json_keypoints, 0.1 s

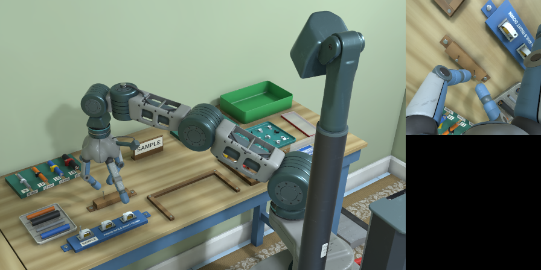R 638 314 79, 0 0 -100, -8 100 0, 18, tips 0 -19 158, 124 0 138, 0 18 158, -124 0 138. Base. Camera -676 833 1091, 72 -46 -52, -53 -85 3
{"arm": {"points": [638.8, 314.2, 198.6, 640.0, 294.8, 78.7, 637.0, 332.5, 78.5], "thumb": [0.0, -18.7, 157.6], "index": [124.2, 0.0, 138.0], "middle": [0.0, 18.2, 157.6], "ring": [-123.7, 0.0, 138.5]}, "base": [0.0, 0.0, 0.000]}

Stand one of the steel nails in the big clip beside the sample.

{"arm": {"points": [639.2, 314.9, 188.4, 640.7, 295.5, 68.5, 637.9, 333.3, 68.3], "thumb": [0.0, -19.5, 157.4], "index": [124.4, 0.0, 138.4], "middle": [0.0, 18.1, 157.6], "ring": [-123.9, 0.0, 138.2]}, "base": [0.0, -0.1, 0.000]}
